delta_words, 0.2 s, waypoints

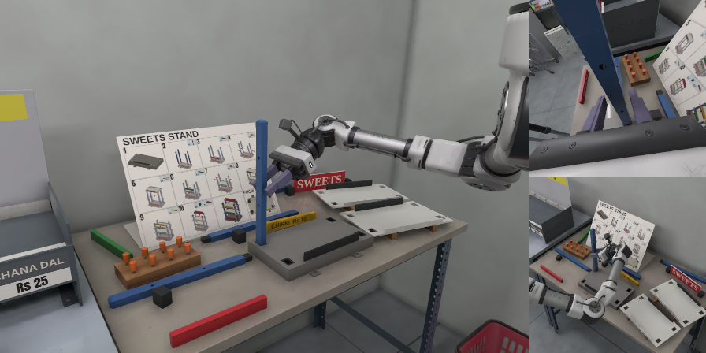R 1 284 804, -70 50 -50, -58 0 81, 40. Base. Camera 457, 0 31 95, 100 -1 0

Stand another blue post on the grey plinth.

R right 9 up 7 away 5 tipaway 0 B500500500
